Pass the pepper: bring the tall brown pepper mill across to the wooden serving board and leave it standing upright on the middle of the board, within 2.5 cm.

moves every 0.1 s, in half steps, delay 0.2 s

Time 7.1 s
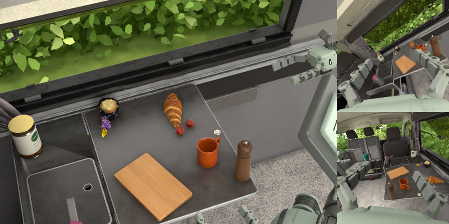C545 R574734521407516468475535590116e666786588 L520747410459507591587535536116e566824341

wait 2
R497504501499500497500
R495508502495498496500e488506501
R490514502494498493500e473514505
R486518502494498490500e466512506
R484524497492496485500e461512508
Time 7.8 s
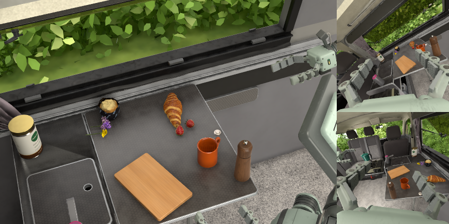C545 R573736521408519466475538589116e664787589 L520747410459507591587535536116e566824341

R479530492492494480500e452508508
R475534488492492479500e439508507
R472540480496490476500e430506507
R471544473499490475500e423500503
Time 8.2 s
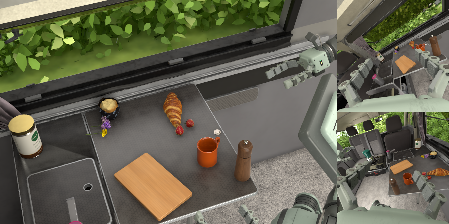C545 R568742520413528461477547585116e653789590 L520747410459507591587535536116e566824341

R472546465502490472500e421490502
R475550459508490469500e418478501
R477552456513490468500
R479554455517490468500
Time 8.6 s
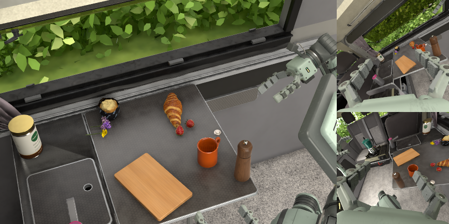C545 R562753512424547455480550585116e635787590 L520747410459507591587535536116e566824340

R483554456524492469500e418450486
R488552461527494471500e424442482
R490552469530498474500e433442477
R493548477531500477500e441440474
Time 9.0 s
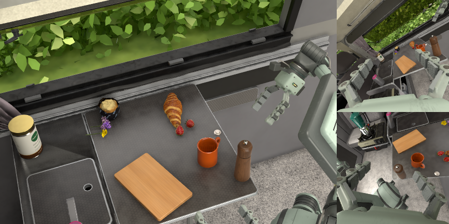C545 R558765503441571461486538591116e617777587 L520747410459507591587535536116e566824341

R496542485532500480500e450442474
R497536492531502481500e456444472
R497530496529504485500e465450477
R498522499525504490500e473456478
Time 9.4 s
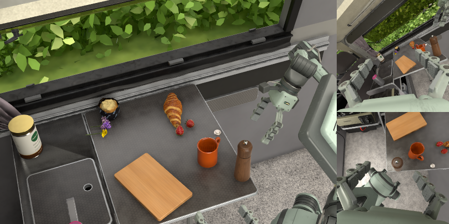C545 R557775499454587481491517598116e605764582 L520747410459507591587535536116e566824341

R499516502521504492500e480464482
R500510504515502496500
R501506503508502497500
hold
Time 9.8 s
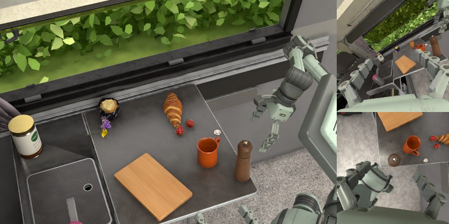C545 R557778499459591497494501600116e600756577 L520747410459507591587535536116e566824341

R500500500
hold
hold
R492518498500498500465e509496504
R483536499e514496507
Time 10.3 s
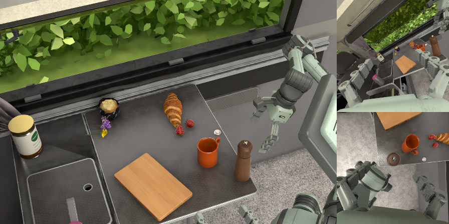C545 R557779499460592498495500600116e600756577 L520747410459507591587535536116e566824341

R479548499e505510504
R477554498e496526505
R476556500
R476556500
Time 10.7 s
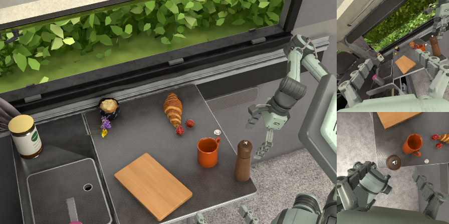C545 R552789499460592498494500600104e600758578 L520747410459507591587535536116e566824341

R480546499
R486534498499500502460
R490522498499500502460
R494514499500500500460
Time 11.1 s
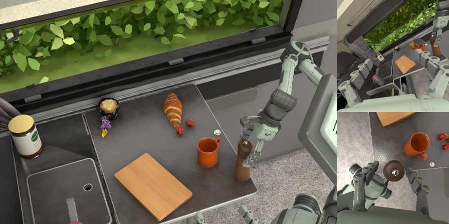C545 R548799499460592498494500600076e599764578 L520747410459507591587535536116e566824340

R497506501500500500460
R500500500500500500460
R500500500500500500490
R500500500500500500490
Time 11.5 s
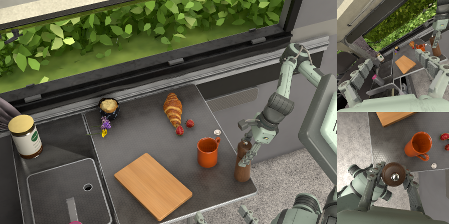C545 R547801499460591497494500600046e599765578 L520747410459507591587535536116e566824340

R500500500500500500490
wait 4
R500488500
R500474500
R500452500
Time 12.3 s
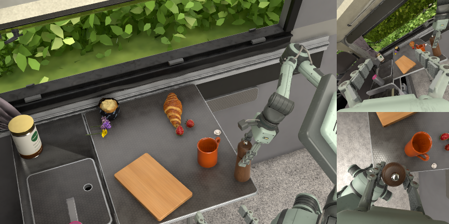C545 R547801499460592497494500600045e599765578 L520747410459507591587535536116e566824341

R500436500
R500440500
R500458500
R500480500
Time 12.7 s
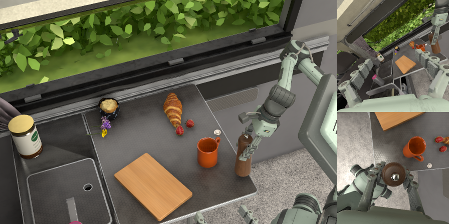C545 R547790499460592497494500600045e598759577 L520747410459507591587535536116e566824341

hold
hold
R479496492
R459492485
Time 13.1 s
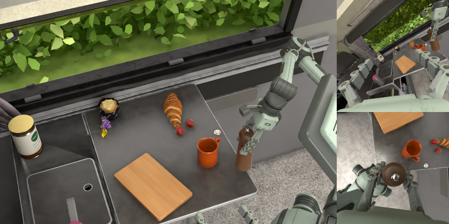C545 R547786499460592497494500600045e598757576 L520747410459507591587535536116e566824341

R439490480
R424490479
R413490478
R405492481
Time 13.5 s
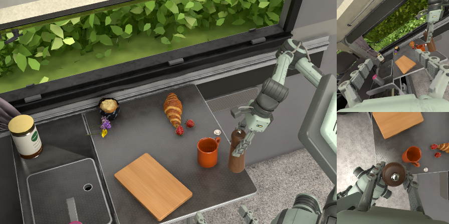C545 R537784495460592498494500600045e590756570 L520747410459507591587535536116e566824340

R403494485
R401496489499498502500
R401498490
R401500493
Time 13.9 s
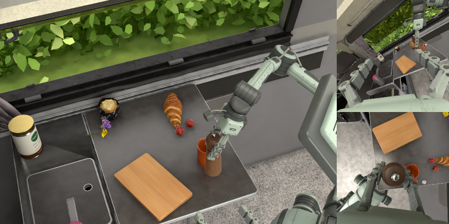C545 R516783491461592498494500600045e580756560 L520747410459507591587535536116e566824340

R402504496500500504500
R400508497
R402516497
R405520499
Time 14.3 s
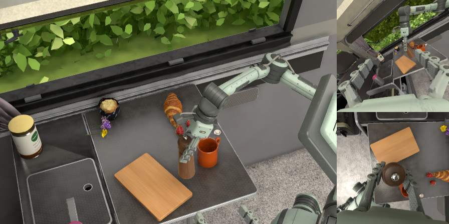C545 R491784490460592497493500600045e571756549 L520747410459507591587535536116e566824340

R420526502501498503500
R437532503
R459534503
R478532500
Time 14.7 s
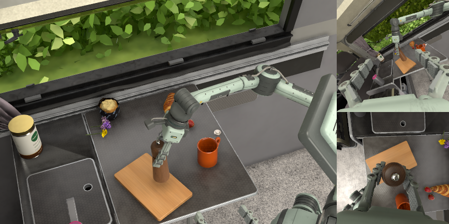C545 R475789490461592497492500600045e565758537 L520747410459507591587535536116e566824340

R491526500499500502500
R497520501
R502514501
R502508501
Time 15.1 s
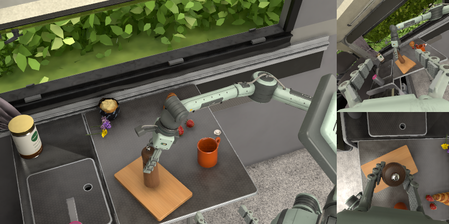C545 R470796490460591497492500600045e564762537 L520747410459507591587535536116e566824340

R500502500
hold
hold
R501502498500500500530
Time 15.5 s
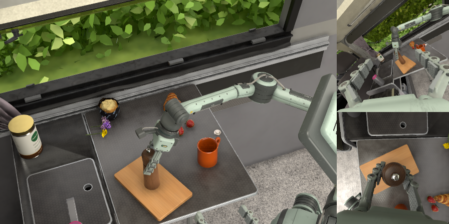C545 R470797490459591497492500600045e564762537 L520747410459507591587535536116e566824341

hold
hold
R500502500
hold
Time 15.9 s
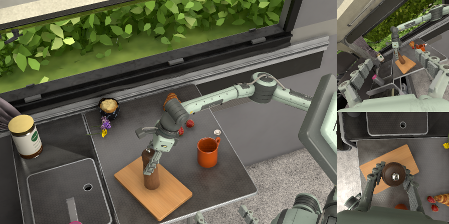C545 R470798490460591497492500600053e564762537 L520747410459507591587535536116e566824341

hold
R500498500500500500540
R506486501
R515468501
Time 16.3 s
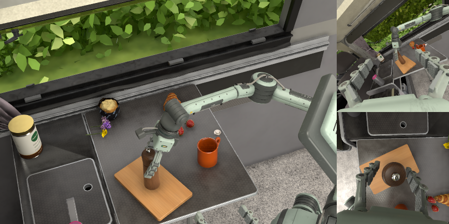C545 R470798490460591497492500600081e564762537 L520747410459507591587535536116e566824341

R528448502
R536436504
R542430505
R545430504
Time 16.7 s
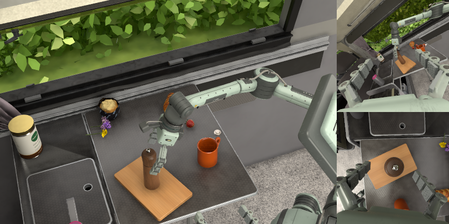C545 R476787490459591497492500600116e566757540 L520747410459507591587535536116e566824341

R549434504
R551440504
R544454505
R531466504
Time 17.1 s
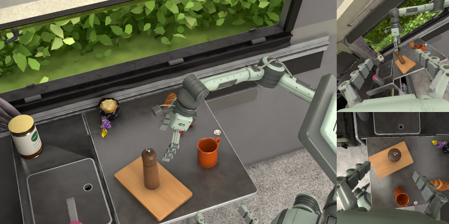C545 R487773491459591497492500600116e571750545 L520747410460507591587535536116e566824341

R515484501
R504496500
hold
hold
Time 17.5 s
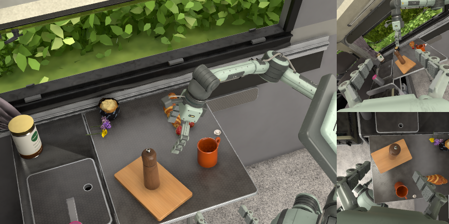C545 R491768492459591497492500600116e573748546 L520747410459507591587535536116e566824341

hold
hold
hold
hold
